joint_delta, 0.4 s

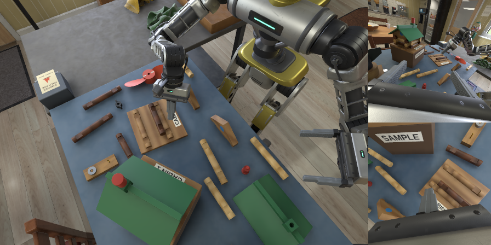R joints 48 25 -46 115 -134 100 29, 460 -66 123, 38 24 -89, 53 -85 0, 0. L joints -8 33 51 123 112 -90 138, 335 320 242, 57 -79 -23, -82 -58 -1, 110. Torso joints 358. Base. Camera 673 261 771, -31 -37 -88, -72 69 -4

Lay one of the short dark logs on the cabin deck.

R471584530470605404285500 B500500500
